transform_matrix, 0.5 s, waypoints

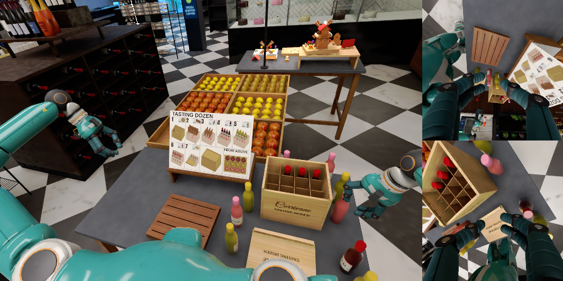R 340 -487 300, 23 24 -94, -66 -67 -33, 26, tips 0 -22 145, 12 21 146, -12 21 147. L 436 317 426, 1 -49 -87, 100 1 1, 26, tips 0 22 146, 12 -21 147, -12 -21 147. Base. Camera -107 -179 902, 77 18 -61, 15 -98 -11
right matrix: 0.716 -0.660 0.228 0.340 -0.698 -0.673 0.244 -0.487 -0.008 -0.334 -0.942 0.300; gripper: 0.026; thumb: 0.000 -0.022 0.145; index: 0.012 0.021 0.146; middle: -0.012 0.021 0.147
left matrix: -0.004 1.000 0.009 0.436 0.869 0.008 -0.494 0.317 -0.494 0.006 -0.869 0.426; gripper: 0.026; thumb: 0.000 0.022 0.146; index: 0.012 -0.021 0.147; middle: -0.012 -0.021 0.147
base: 0.000 0.000 0.000

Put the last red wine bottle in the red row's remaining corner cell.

right matrix: 0.716 -0.660 0.227 0.340 -0.698 -0.673 0.245 -0.488 -0.008 -0.334 -0.943 0.300; middle: -0.012 0.021 0.146
left matrix: -0.004 1.000 0.010 0.435 0.870 0.009 -0.493 0.316 -0.493 0.007 -0.870 0.427; gripper: 0.027
base: 0.011 0.013 -0.170
